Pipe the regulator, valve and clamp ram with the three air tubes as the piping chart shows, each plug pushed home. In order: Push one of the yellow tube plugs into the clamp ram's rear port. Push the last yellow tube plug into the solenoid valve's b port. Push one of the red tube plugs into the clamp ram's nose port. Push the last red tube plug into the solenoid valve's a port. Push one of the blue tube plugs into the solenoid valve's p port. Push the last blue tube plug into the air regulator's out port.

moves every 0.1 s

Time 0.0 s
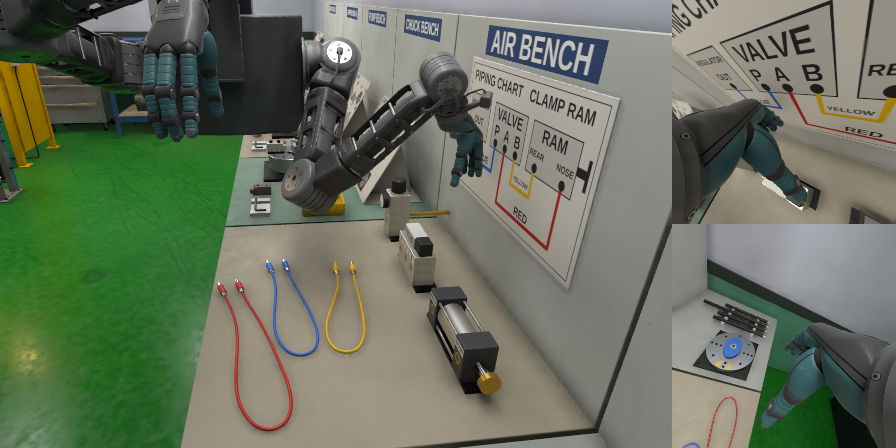C526 R461533392511599496493497400096t515488623i521606624m504606625r487607622e375511452 L570581478503599485441490420096t515512623i521394624m504394625r487393622e488592487

hold
R500498500 L500498500
R500492500e500492500 L500492500e500492500
R500484500e500484500 L500484500e500484500
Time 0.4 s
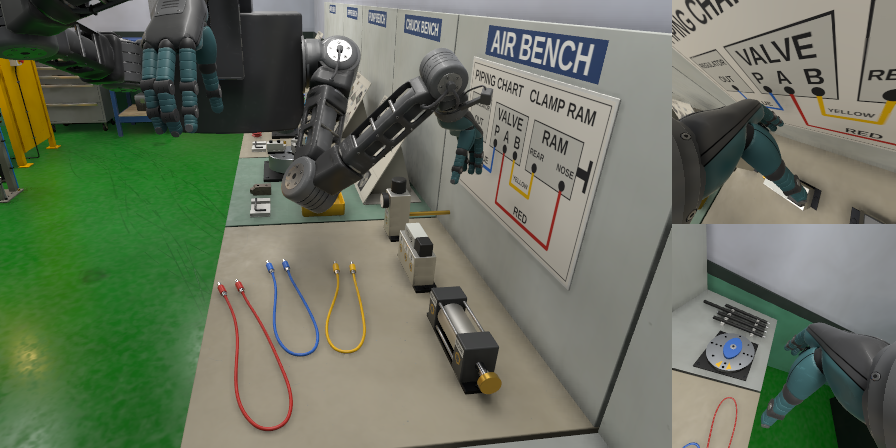C526 R461532392511599496493497400096t515488623i521606624m504606625r487607622e375510452 L570580478503599485441490420096t515512623i521394624m504394625r487393622e489591486

R500478500e500479500 L500478499e500478499
R500474500e501477501 L500474500e502477497
R500475500e501477501 L500475500e502478498
R500479500e500479500 L500479500e501480500
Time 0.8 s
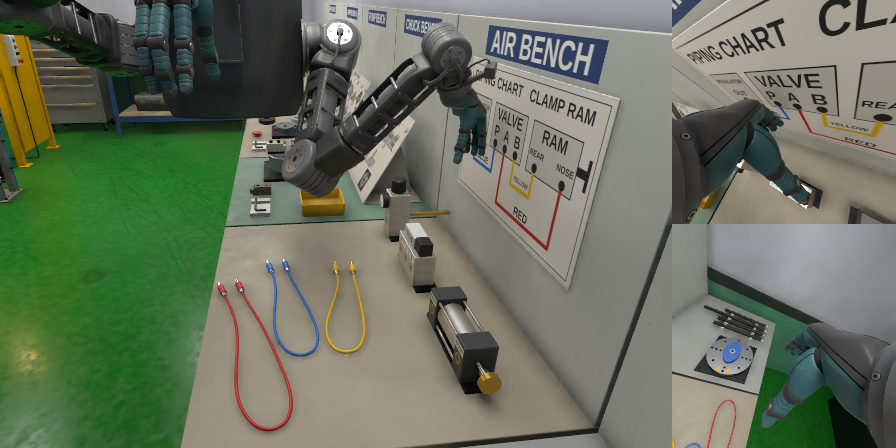C526 R461520392511599496493497400096t515488623i521606624m504606625r487607622e376500452 L570568478503599485441490420096t515512623i521394624m504394625r487393622e489581486

R500482500e500481500 L500482500e499480501
R500480500e500480500 L500480500e500479500
R500479500e500479500 L500479500e500479500
R500479500e500479500 L500479500e500479500
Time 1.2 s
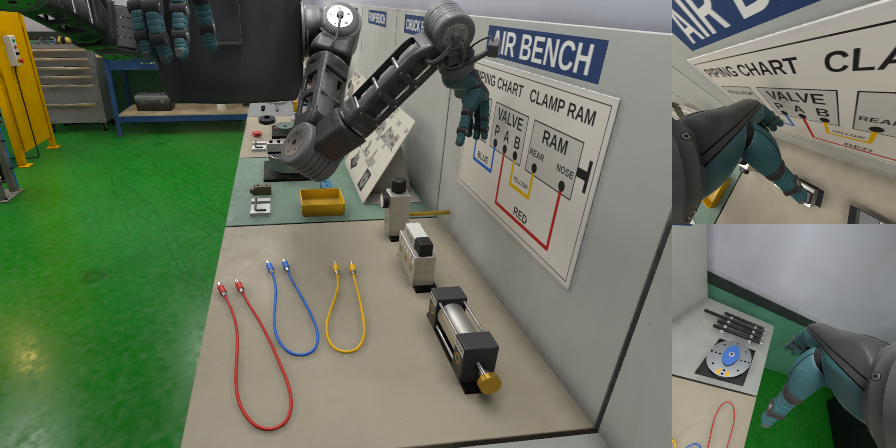C526 R461513392511599496493497400096t515488623i521606624m504606625r487607622e376491452 L570561478503599485441490420096t515512623i521394624m504394625r487393622e489572486

R500480500e500480500 L500481500e499480501
R500483500e499481499 L500483500e498481502
R500489500e498485499 L500489500e497485504
hold
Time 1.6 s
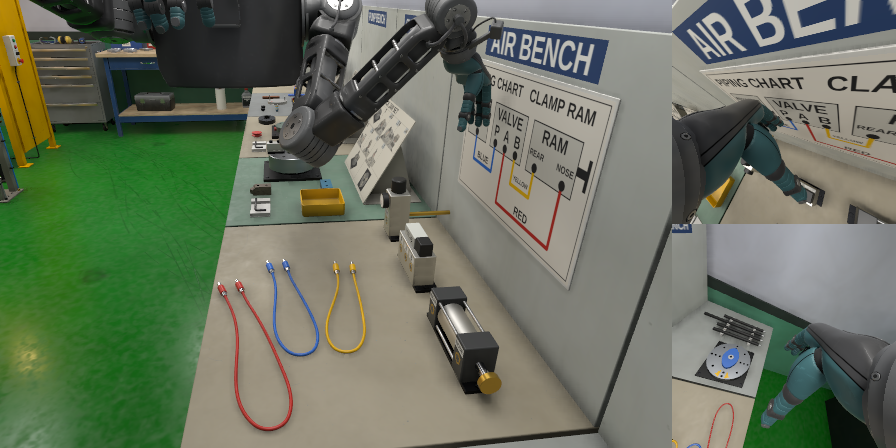C526 R461506392511599496493497400096t515488623i521606624m504606625r487607622e375483452 L570554478503599485441490420096t515512623i521394624m504394625r487393622e489564487

hold
L500499500
hold
hold
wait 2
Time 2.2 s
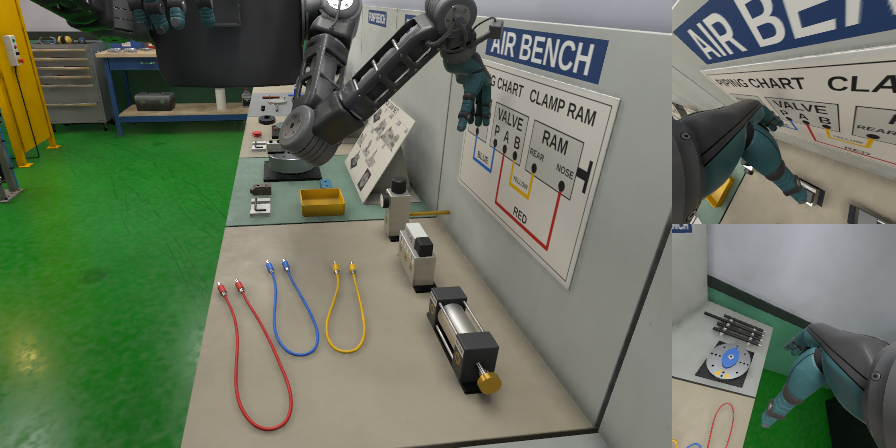C526 R461506392511599496493497400096t515488623i521606624m504606625r487607622e375483452 L570554478503599485441490420096t515512623i521394624m504394625r487393622e488564487

L500498498502501498500
L499497496503503496500e501506505
L498497494505504495500e502509509
L497496492506505494500e503511511
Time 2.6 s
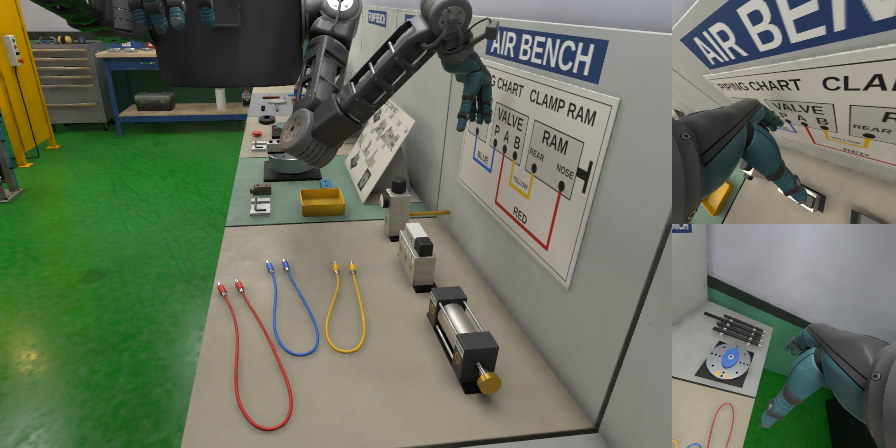C526 R461506392511599496493497400096t515488623i521606624m504606625r487607622e375483452 L569553477506599488438495422096t515512623i521394624m504394625r487393622e489566489

L495495490507506492500e502512513
L492496488509507490500e502515516
L489497485510509489500e502516519
L486499482511511488500e502517521
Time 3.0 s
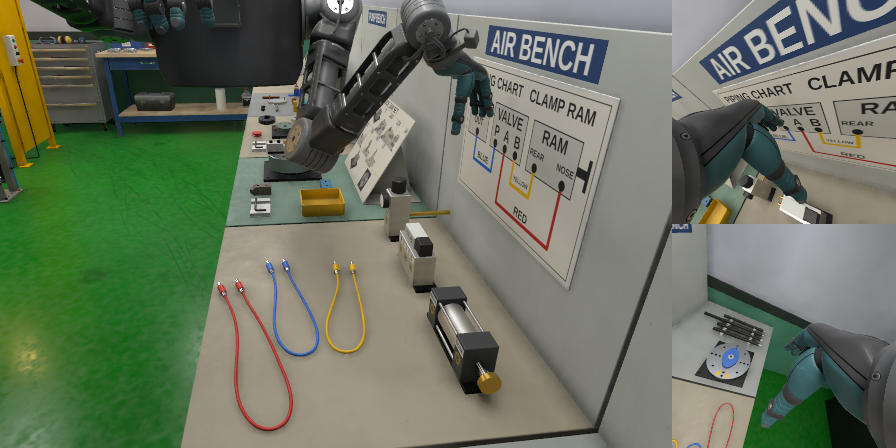C526 R461506392511599496493497400096t515488623i521606624m504606625r487607622e375483452 L567551472521598501430516430096t515512623i521394624m504394625r487393622e490572495

L481501481513512488500e502518524
L476504480514513487500e503518528
L471508479514515486500e502518531
R500500500 L465514480514517486500e502518534
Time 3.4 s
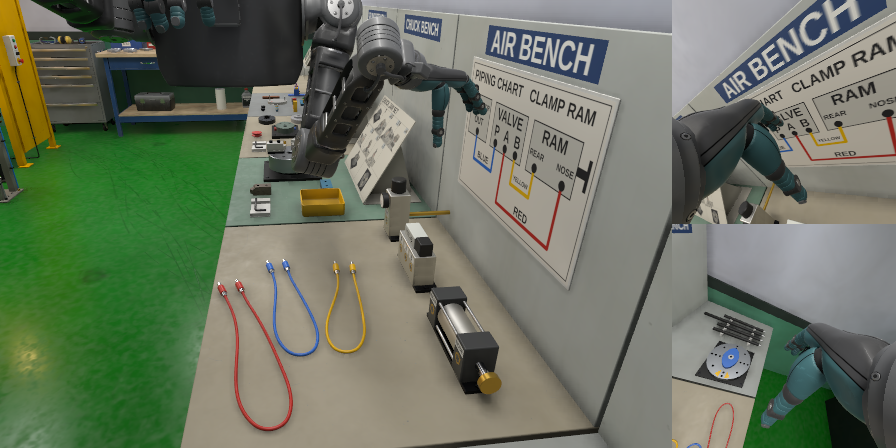C526 R461506392511599496493497400096t515488623i521606624m504606625r487607622e375483452 L557552463542590514424543451096t515512623i521394624m504394625r487393622e491580507

L459519482515518487500e502517536
L454523484516519487500e502515538
L449528488516520487500e501513540
L444533494515521488500e501511543
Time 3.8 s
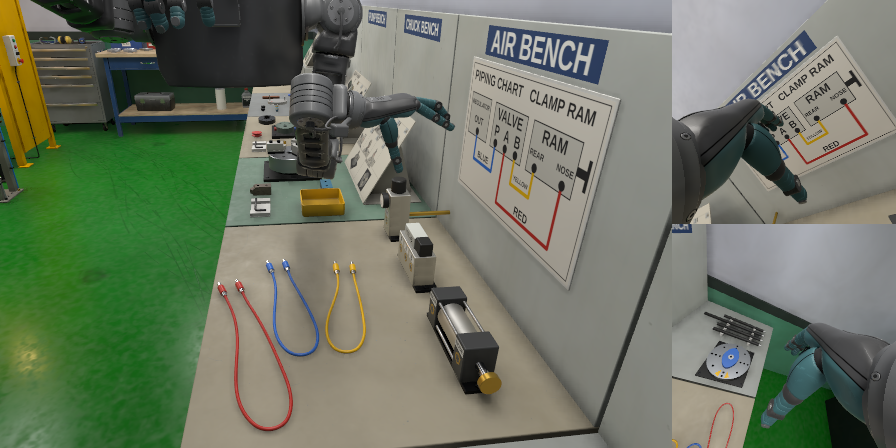C526 R461505392511599496493497400096t515488623i521606624m504606625r487607622e375483452 L539561457564575519427566485096t515512623i521394624m504394625r487393622e491587523

L440537500515522489500e502509544
L438539507515523490500e502506544
L436540515514523492500e501504544
L436539522513522493500e501501543
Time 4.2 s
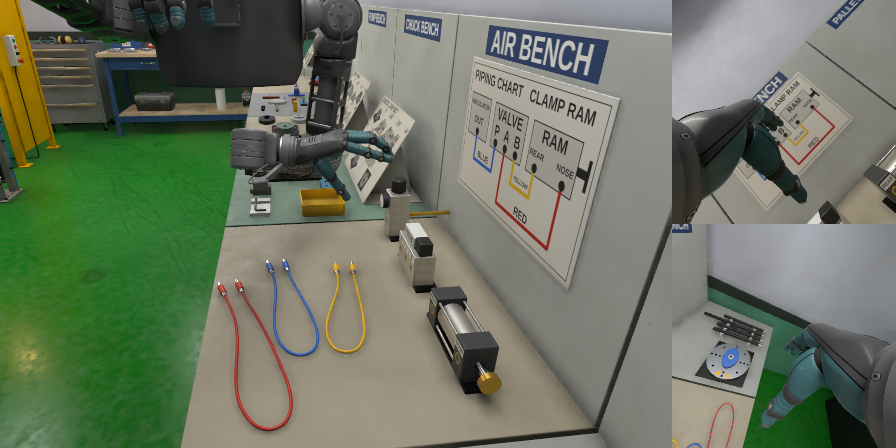C526 R461506392511599496493497400096t515488623i521606624m504606625r487607622e375483452 L512577459579560510440576524096t515512623i521394624m504394625r487393622e492590543

L437537529513522494500e502498542
L440534534512522496500e502496540
L443531538511520497500e502495538
L448527540510519498500e502494534
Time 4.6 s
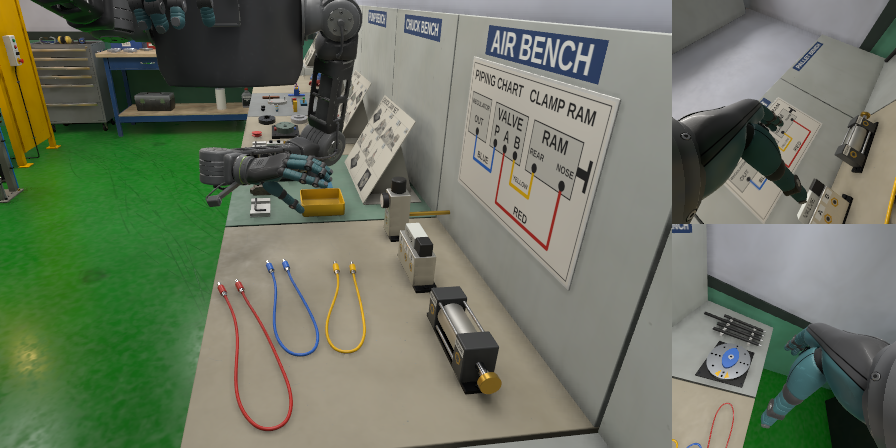C526 R461506392511599496493497400096t515488623i521606624m504606625r487607622e375483452 L486592472584553493459573555096t515512623i521394624m504394625r487393622e493588560

L453521541509517499500e502492531
L459517540507515500500e502492528
L464513536506513501500e501492524
L470510532506511501500e502493520
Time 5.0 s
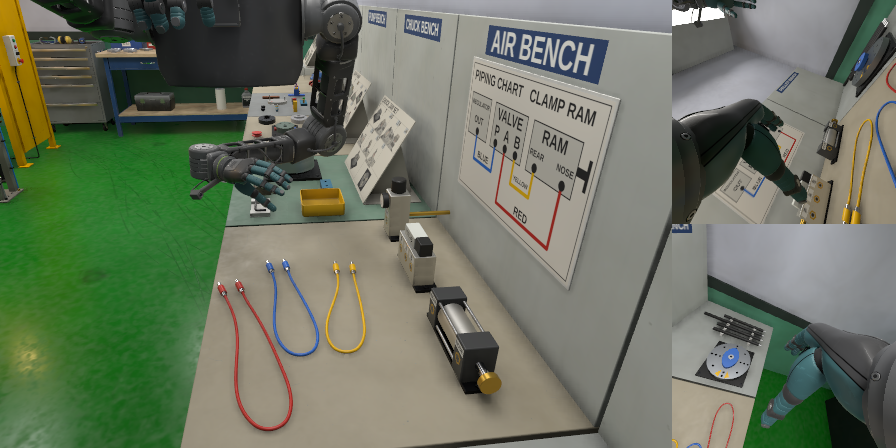C526 R461506392511599496493497400096t515488623i521606624m504606625r487607622e375483452 L467600489582554479474566571096t515512623i521394624m504394625r487393622e494585572

L477507527505509501500
L484504520503507500500
L490502512502504500500
L495501505
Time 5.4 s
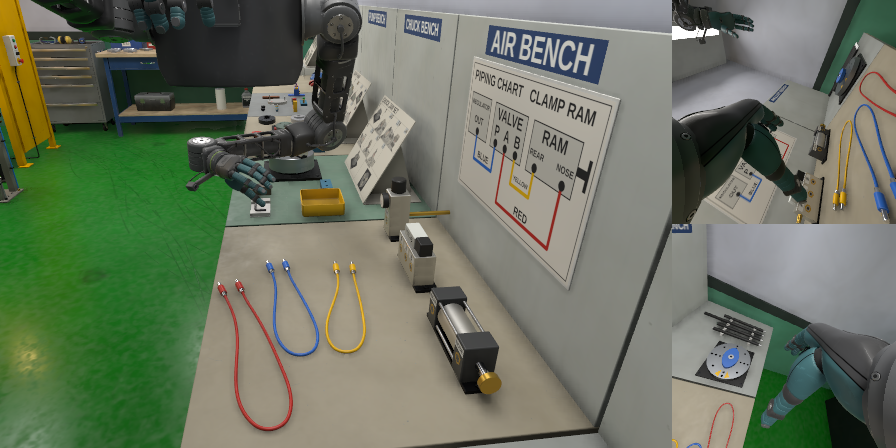C526 R461506392511599496493497400096t515488623i521606624m504606625r487607622e375483452 L460602498579556474482562576096t515512623i521394624m504394625r487393622e494583577

hold
hold
hold
L503501500500500501500
L511504503501499502500
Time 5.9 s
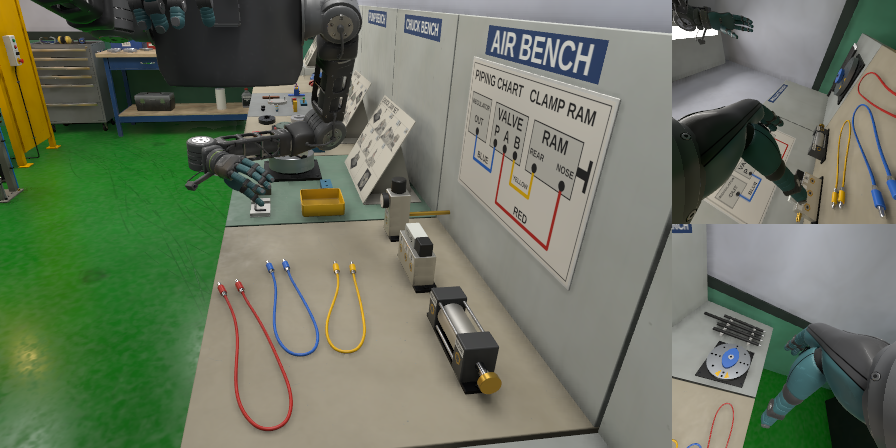C526 R461506392511599496493497400096t515488623i521606624m504606625r487607622e375483452 L460603498578556474481561577096t515512623i521394624m504394625r487393622e494583578

L525509507502497503500e513494516
L540514512502495505500e520488526
L553515517502494506500e528482533
L562511519501494507500e533476536
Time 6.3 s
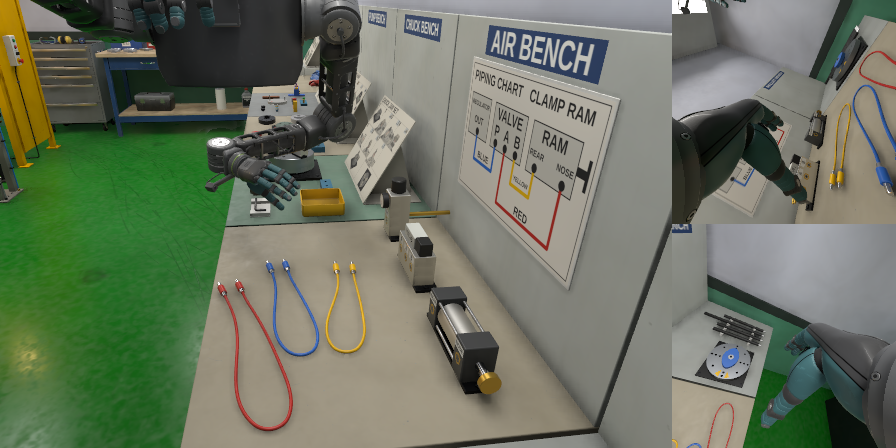C526 R461506392511599496493497400096t515488623i521606624m504606625r487607622e375483452 L475608503576562481472557577096t515512623i521394624m504394625r487393622e503578588

L565505519500494507500e535471536
L562499518498494506500e535469532
L554493515496496505500e532469526
L543490510496498504500e527473520
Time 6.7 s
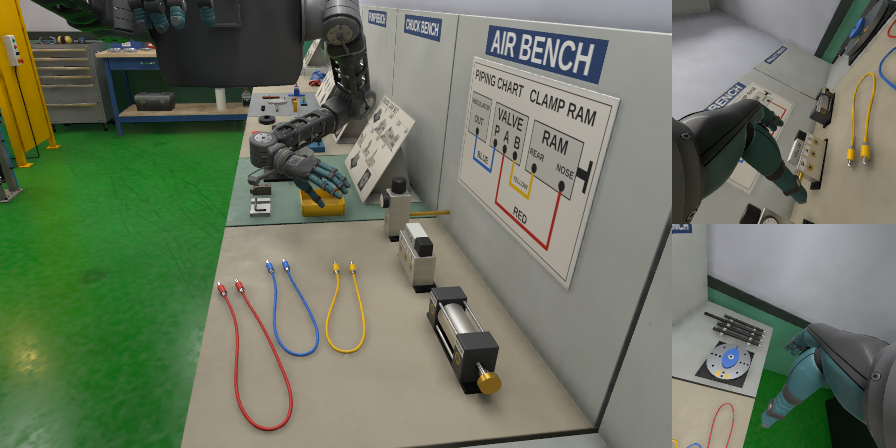C526 R461506392511599496493497400096t515488623i521606624m504606625r487607622e375483452 L501608511570569485461556573096t515512623i521394624m504394625r487393622e518565602

L530490506497499503500e520479513
L516494502498499501500e511489506
L506498501e503496502
L501499500
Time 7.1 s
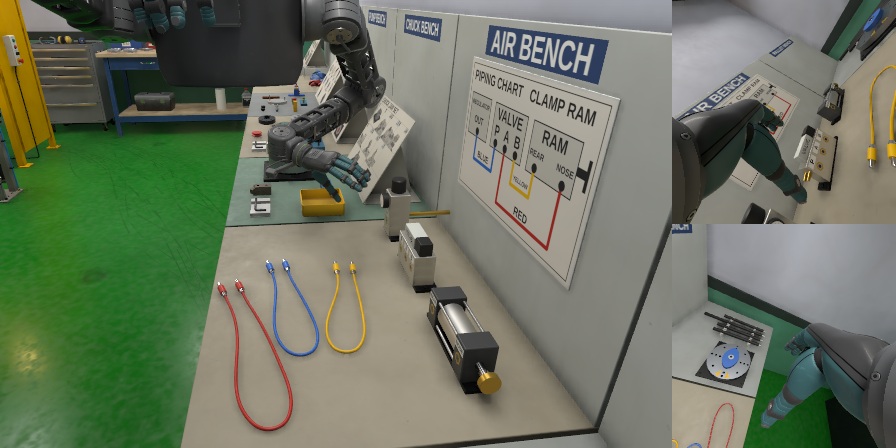C526 R462505392511599496493497400096t515488623i521606624m504606625r487607622e375483452 L509606513568571484458557571096t515512623i521394624m504394625r487393622e523559605

hold
hold
hold
Ri499500500m500492500r500498500
Ri497500500m500470494r500475500
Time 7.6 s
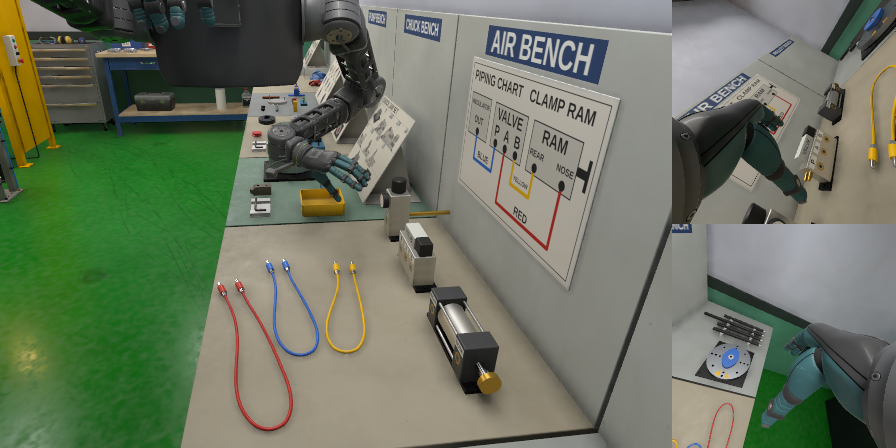C526 R461506392511599496493497400096t515488623i521606624m504605625r487606622e375483452 L509606513569571484458557571096t515512623i521394624m504394625r487393622e523559605

Ri495500500m501447474r501445484
Ri495500500m502448453r502440459
Rm502469457r503461446
Rm501490474r502488463
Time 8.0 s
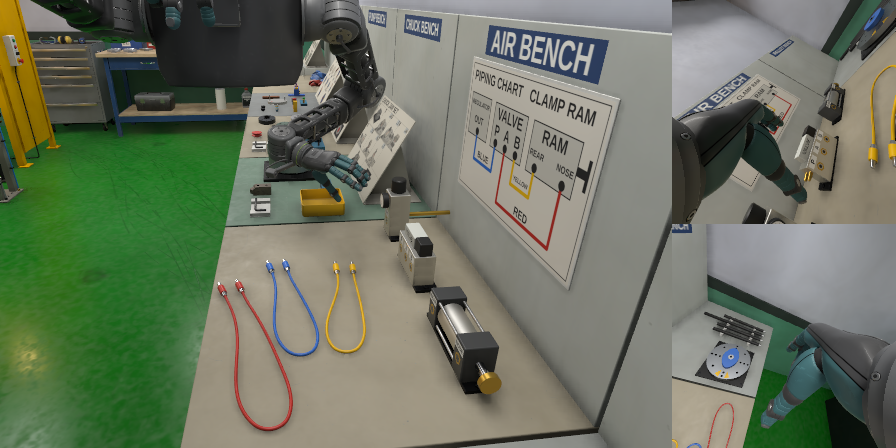C526 R461506392511599496493497400073t515488623i516605624m505548590r489545595e375483452 L509606513569571484458557571096t515512623i521394624m504394625r487393622e523559605

Rr501498483
Rr500500495
hold
hold
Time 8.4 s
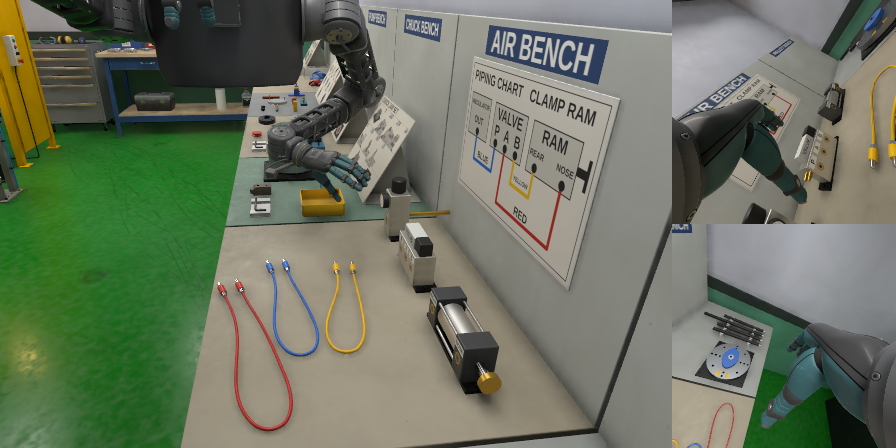C526 R461506392511599496493497400072t515488623i515605624m506544575r490541566e375483452 L509606513569571484458557571096t515512623i521394624m504394625r487393622e523559605

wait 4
R501502501501500499500
R504505502502499498500
R507509504504498496500
R510512506506498494500
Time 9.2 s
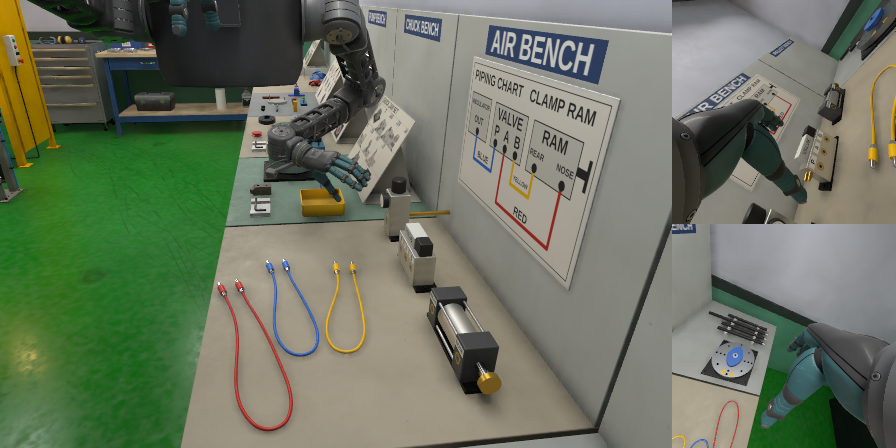C526 R463508393514599499495500400072t515488623i515605624m506544575r490541566e375485451 L509606513569571484458557571096t515512623i521394624m504394625r487393622e523559605

R513516509508498492500
R516518512510497490500
R519520514512496488500
R520521516515497487500
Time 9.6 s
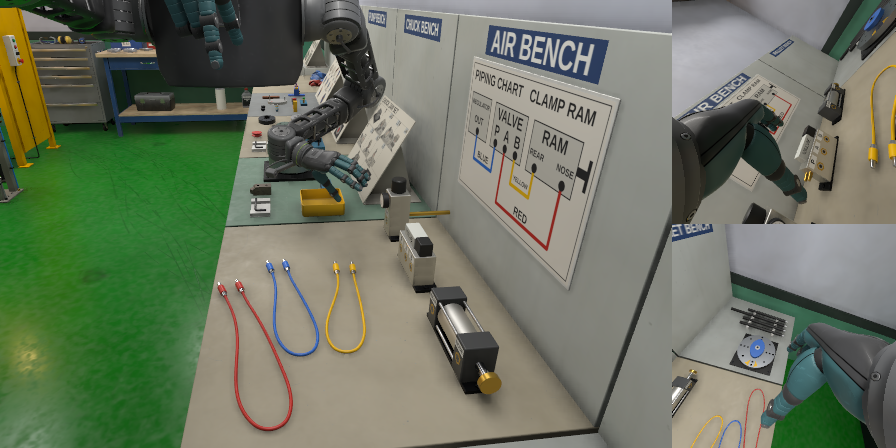C526 R469514398525596512499512401072t515488623i515605624m506544575r490541566e375491450 L509606513569571484458557571096t515512623i521394624m504394625r487393622e523559605

R522521520517497485500
R524520523518497483500e496525497
R524518524520498481500e497527497
R524515525523499479500e496530498
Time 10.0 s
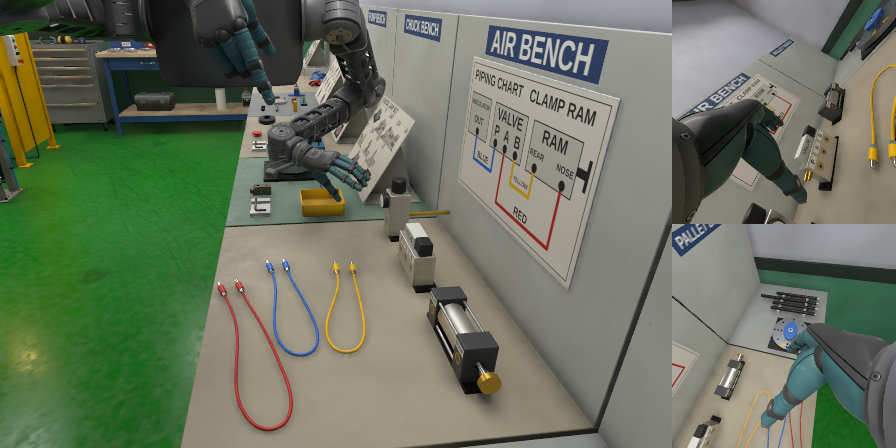C526 R481523409548578540510540409072t515488623i515605624m506544575r490541566e375502448 L509606513569571484458557571096t515512623i521394624m504394625r487393622e523559605

R524512526525500478500e497534499
R522507525527501478500e498538501
R519502523529503477500e497541503
R515498520531504476500e496542505
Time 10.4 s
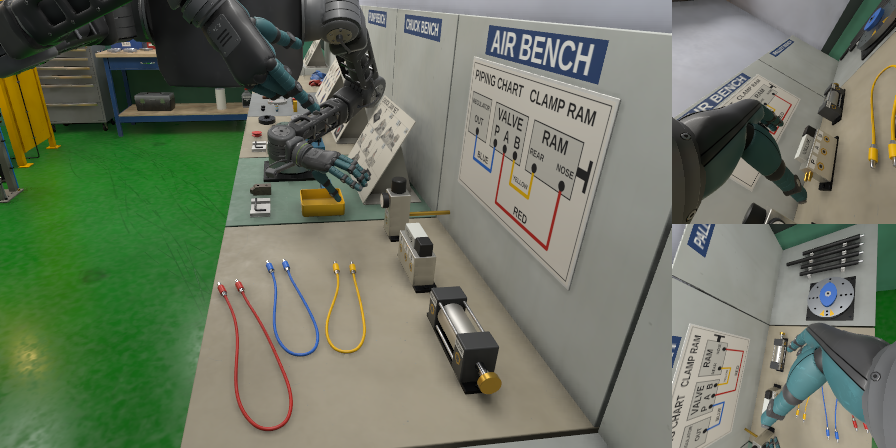C526 R491525420566544560524563427072t515488623i515605624m506544575r490541566e373518448 L509606513569571484458557571096t515512623i521394624m504394625r487393622e523559605

R510495515534505476500e495543508
R506493508536506476500e496544511
R500492501537507476500e495545514
R494492493538509476500e494546518
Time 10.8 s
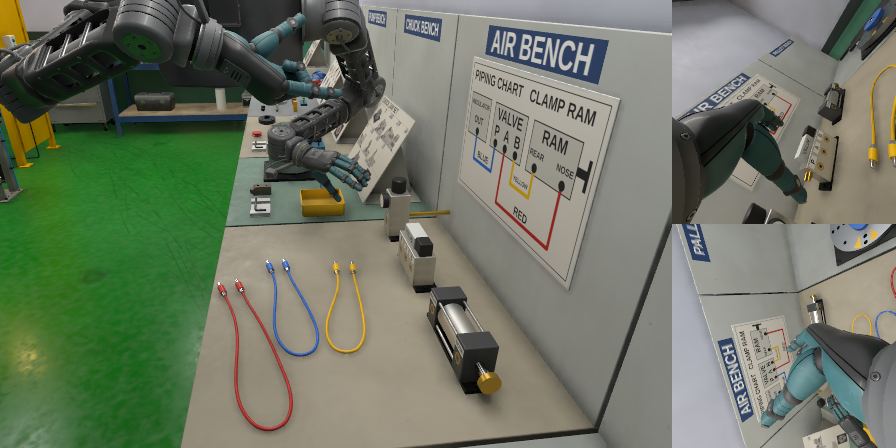C526 R495520425578478559548581466072t515488623i515605624m506544575r490541566e371536453 L509606513569571484458557571096t515512623i521394624m504394625r487393622e523559605

R487494485540510477500e493545521
R480499477543510477500e493544524
R473505469544511477500e493544528
R467513462546512478500e494542531
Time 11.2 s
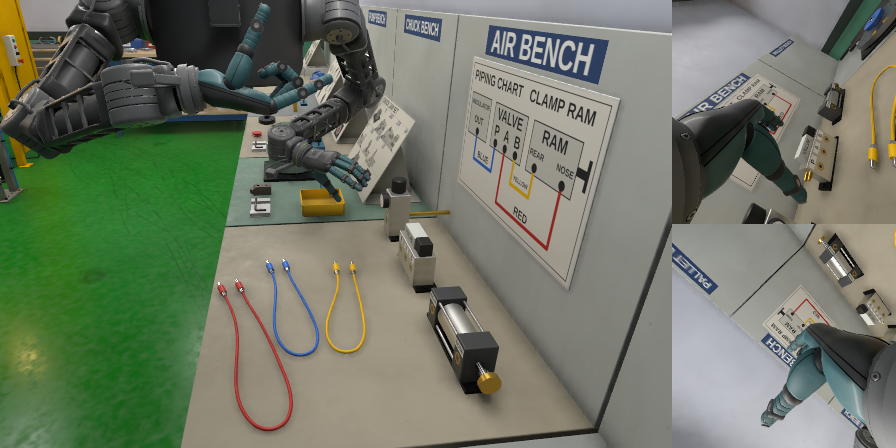C526 R489516416570433524569572501072t515488623i515605624m506544575r490541566e368555463 L509606513569571484458557571096t515512623i521394624m504394625r487393622e523559605

R461524457548512478500e494540534
R455537454550512478500e494538537
R449550454552513478500e493536540
R444564456554514477500e493533542
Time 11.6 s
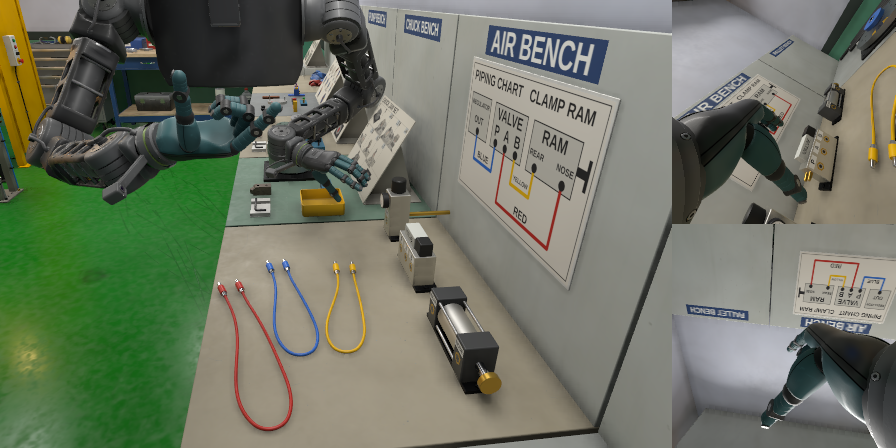C526 R470528395544422456590535527072t515488623i515605624m506544575r490541566e365570478 L509606513569571484458557571096t515512623i521394624m504394625r487393622e523559605

R439579460557514476500e494529544
R435593467559515475500e494525545
R432600478559516474500e494521544
R434600491558516475500
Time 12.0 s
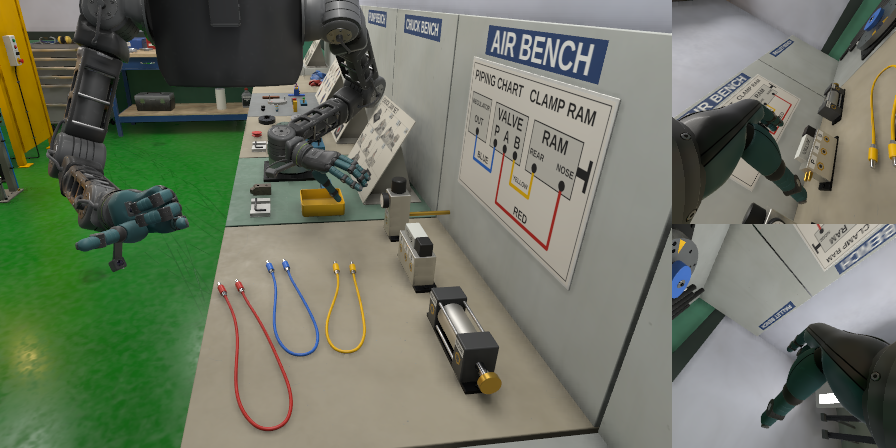C526 R438571376505487401597476508072t515488623i515605624m506544575r490541566e361581496 L509606513569571484458557571096t515512623i521394624m504394625r487393622e523559605

R440593503554515476500
R447581512549514478500
R455569520545512479500e494506523
R463557525541511481500e497505520
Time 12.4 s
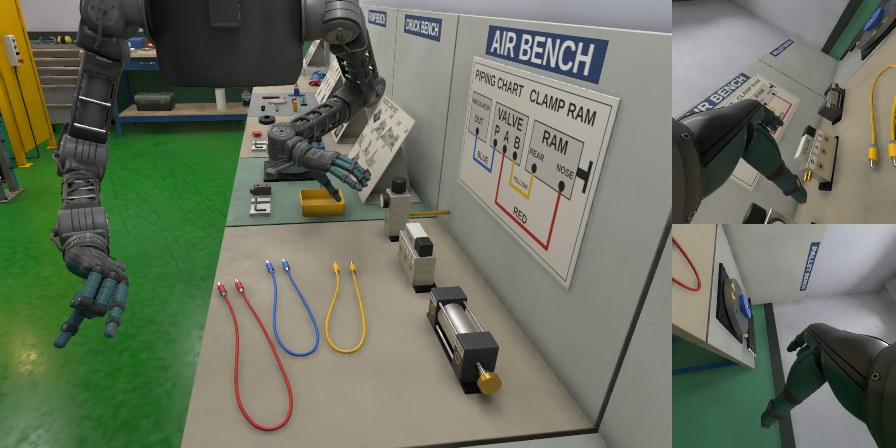C526 R414610381493559419582457462072t515488623i515605624m506544575r490541566e357584508 L509606513569571484458557571096t515512623i521394624m504394625r487393622e523559605

R472547530537509482500e497503517 L500500500
R477537532534508483500e496501514
R481530534532506483500e495501513
R485523534530505484500e495501511
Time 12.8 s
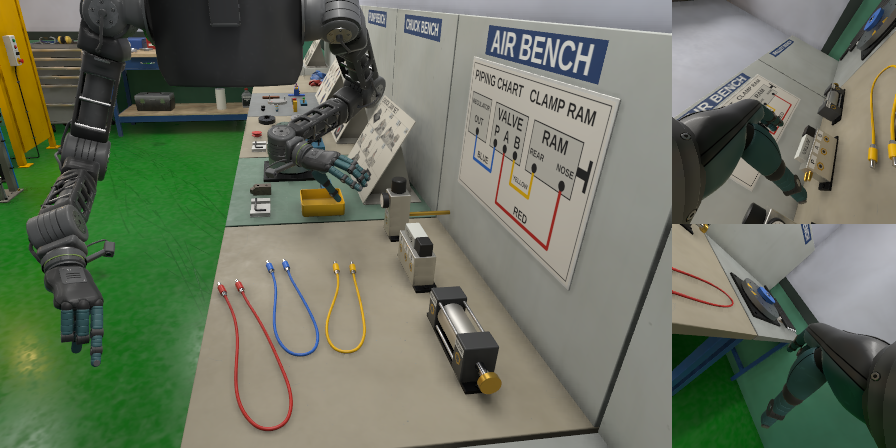C526 R404629397506592460565466432072t515488623i515605624m506544575r490541566e355585515 L509606513569571484458557571096t515512623i521394624m504394625r487393622e523559605

R488516534527504486500e495500510
R490511533525503487500e495499509
R492507532522502487500e495499508
R494504529520501488500e496500508
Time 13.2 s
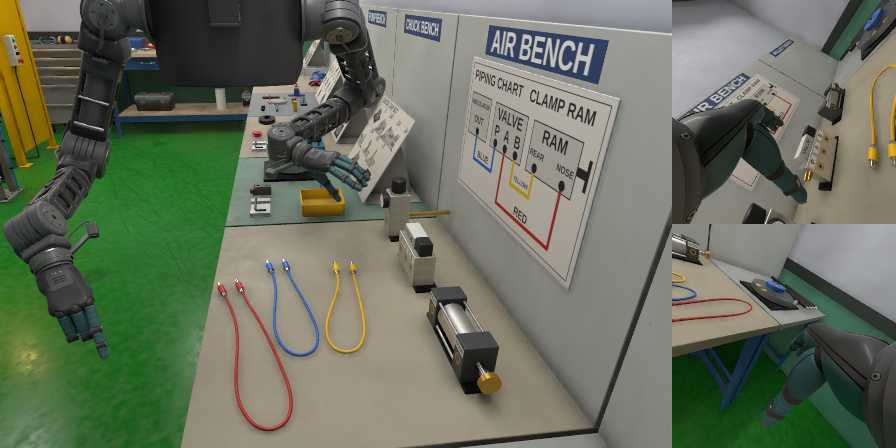C526 R400634413524597495556482419072t515488623i515605624m506544575r490541566e353585520 L509606513569571484458557571096t515512623i521394624m504394625r487393622e523559605

R495501526518501490500e496500506
R496498524515500491500e496499506
R496497521513500492500e497499505
R497497517511500494500
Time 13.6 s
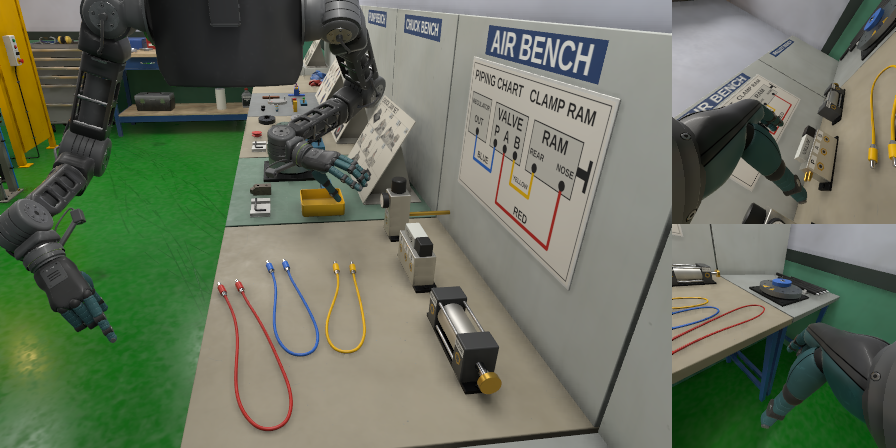C526 R399633424537591517554494416072t515488623i515605624m506544575r490541566e351585522 L509606513569571484458557571096t515512623i521394624m504394625r487393622e523559605

R498498513508500495500
R498498510506500496500
R499498507504499497500
R500498503502499499500
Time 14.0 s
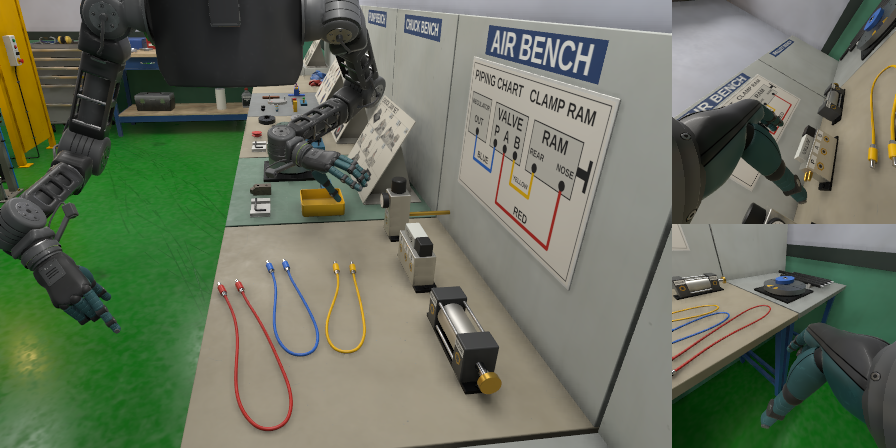C526 R398632429542587526554499416072t515488623i515605624m506544575r490541566e350585524 L509606513569571484458557571096t515512623i521394624m504394625r487393622e523559605

R500499501501500500500
R500500500
hold
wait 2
B499500505
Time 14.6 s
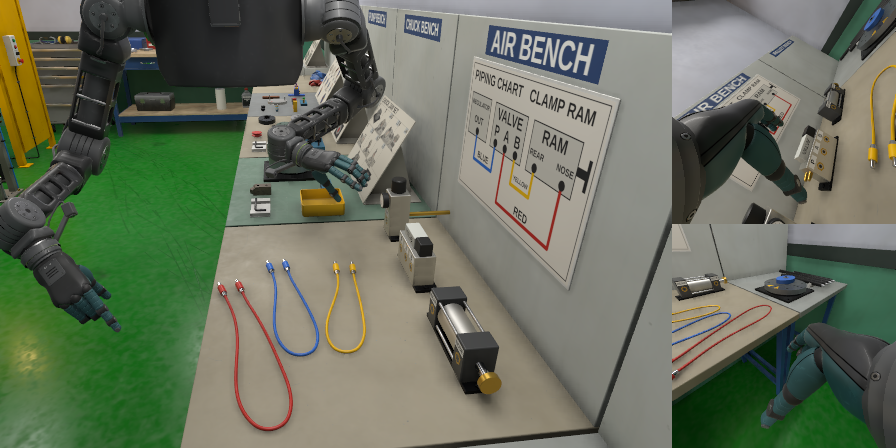C526 R398632429542587527554500416072t515488623i515605624m506544575r490541566e350585524 L509606513569571484458557571096t515512623i521394624m504394625r487393622e523559605

B498500513
B496500522
B495500531
B493500541
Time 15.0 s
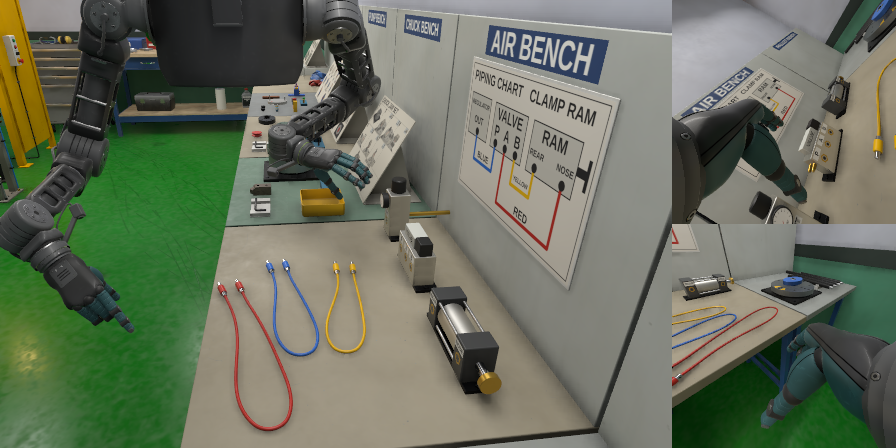C526 R405632428540587529559500419072t515488623i515605624m506544575r490541566e351585520 L511606518570571488454557568096t515512623i521394624m504394625r487393622e519559612

B492501549
B490501556
B489501562
B488502568
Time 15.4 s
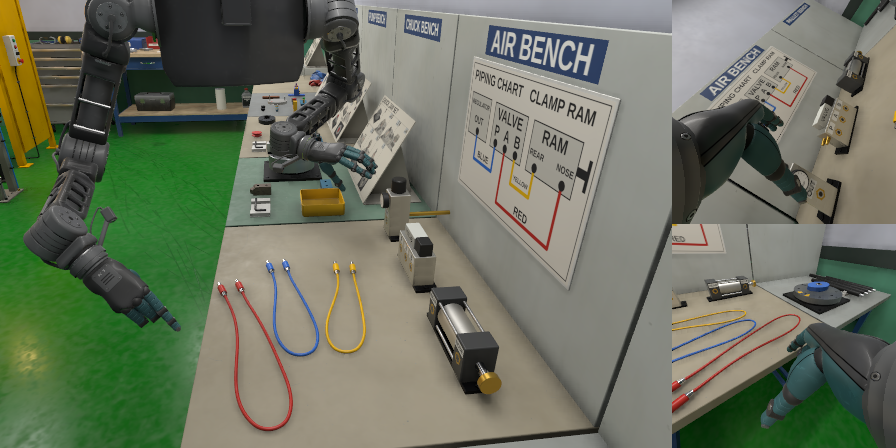C526 R424632429535587536571500430072t515488623i515605624m506544575r490541566e357585510 L514606534571571499444557560096t515512623i521394624m504394625r487393622e507559628

B487503573
B486504577
B485505580
B486506582
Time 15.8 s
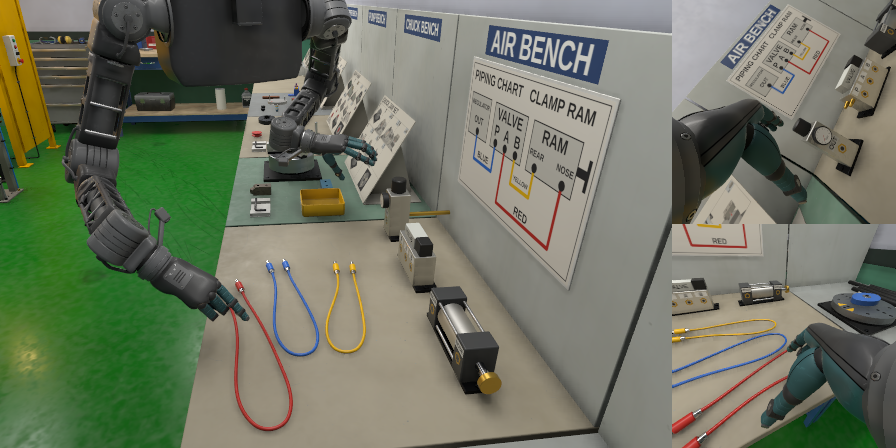C526 R452632435526587543585500448072t515488623i515605624m506544575r490541566e368585498 L516606558569571515432557546096t515512623i521394624m504394625r487393622e487559647

B486507583
L501500500499500500500 B487508583
B487508581
L500500500 B488508578
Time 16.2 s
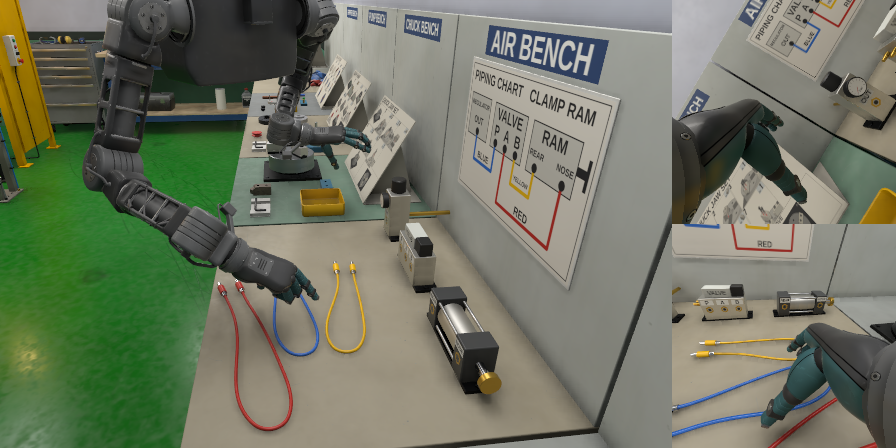C526 R481632448515587548595500470072t515488623i515605624m506544575r490541566e384585489 L513606584563571531422557527096t515512623i521394624m504394625r487393622e464559664

B490509574
B491509570
B492508565
B494508558
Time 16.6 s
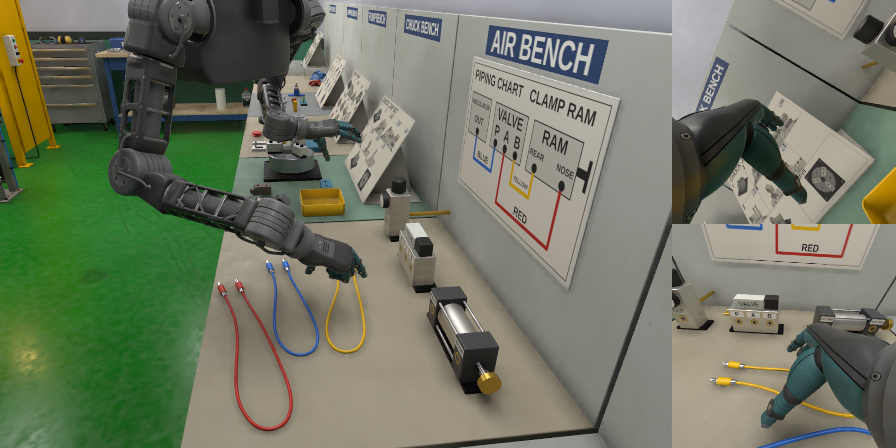C526 R504632466504587550600500491072t515488623i515605624m506544575r490541566e400585485 L506606605555571544418557510096t515512623i521394624m504394625r487393622e441559672

B495507551
B496506543
B497505535
B497503525
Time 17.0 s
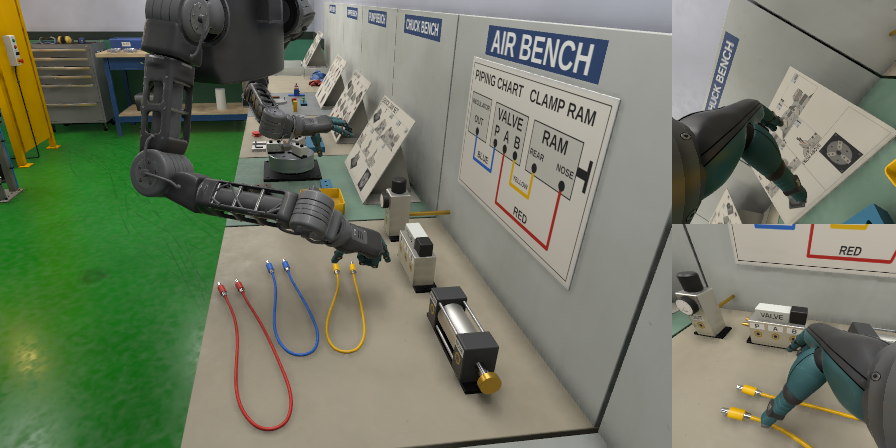C526 R517632479498587550600500504072t515488623i515605624m506544575r490541566e412585484 L501606617549571551418557499096t515512623i521394624m504394625r487393622e428559675

B498502516
B500501507
hold
hold
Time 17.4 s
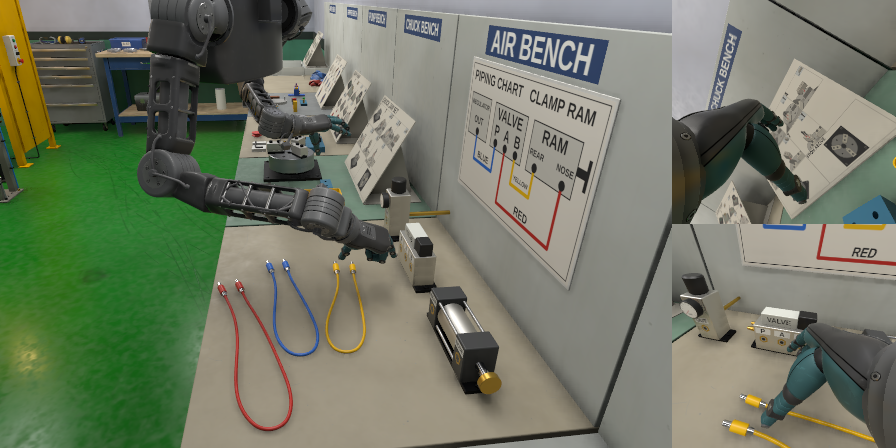C526 R520632482496587550600500507072t515488623i515605624m506544575r490541566e414585484 L499606619547571552418557497096t515512623i521394624m504394625r487393622e424559676

hold
hold
hold
hold
hold
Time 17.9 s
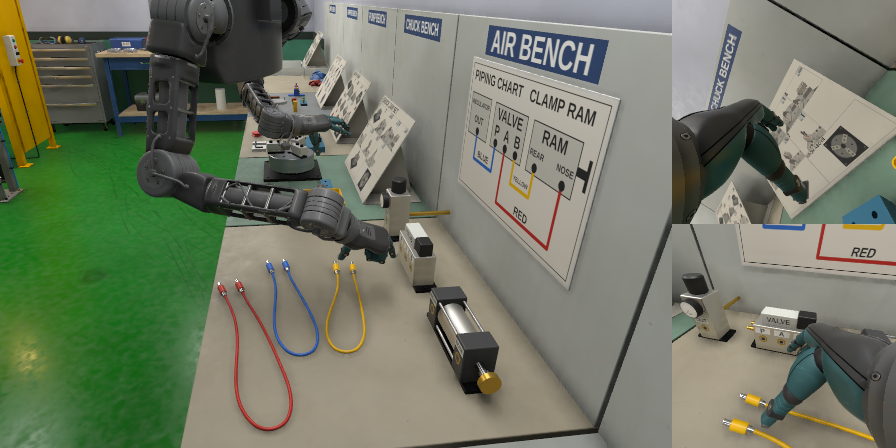C526 R520632482496587550600500507072t515488623i515605624m506544575r490541566e414585484 L499606619547571552418557497096t515512623i521394624m504394625r487393622e424559675

R500502504498500500500t500503501i500494502
R499503508496500500500t500512501i500484500
R497506513495501500500i500485500
R497508516493501500500t500512500i500492499
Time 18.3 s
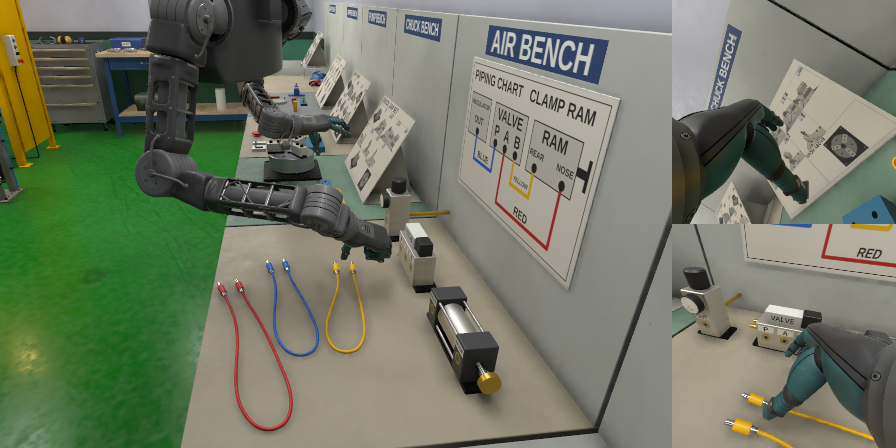C526 R519633485497589546600500507055t515498625i515591625m506544575r490541566e412585486 L499606619547571552418557497096t515512623i521394624m504394625r487393622e424559675

R497512518491501499500t500502500i500498500
R497515517491501499500t500508501i500491500m500500498r500500499
R498516512493501500500t500501500i500499500m500500499r500499500
R500515506495501500500t499503499
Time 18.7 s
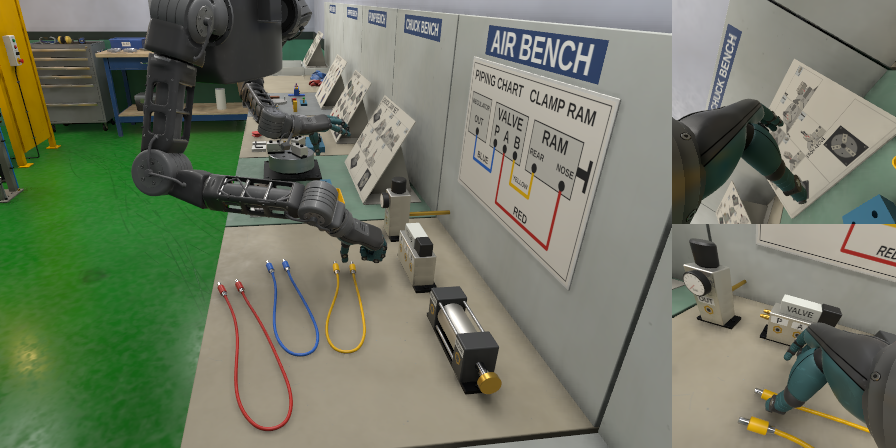C526 R518639491498594535600500505044t515505625i515584625m506544573r490540566e408586491 L499606619547571552418557497096t515512623i521394624m504394625r487393622e424559675

R500512501497500500500m500500501
R500508500
R500504500499500500500
hold
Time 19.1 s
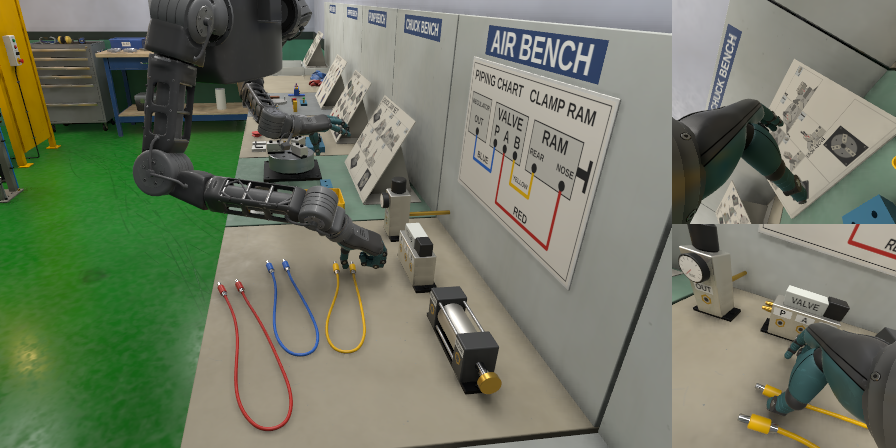C526 R518643491498595532600500505047t514505624i515589624m506544574r490540566e409586492 L499606619547571552418557497096t515512623i521394624m504394625r487393622e424559675

Rr500501500
hold
Rt501499500
R500503500
R500505500
